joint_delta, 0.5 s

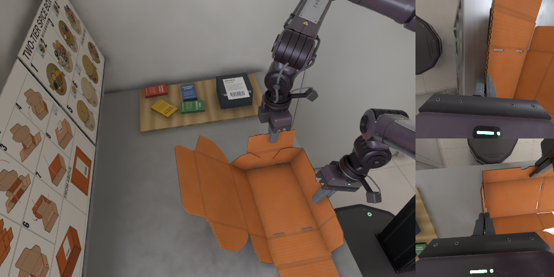R joints 108 37 -111 97 -76 14 149, 504 -165 994, 0 6 -100, 0 100 6, 2. L joints 104 4 -121 114 -65 -22 108, 413 0 900, 41 1 -91, 91 1 41, 2. Torso joints 756. Base. Camera 748 373 1653, -7 -65 -75, -99 16 -5

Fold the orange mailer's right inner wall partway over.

R553423419495534528553498 L501502502500503504495498 T499
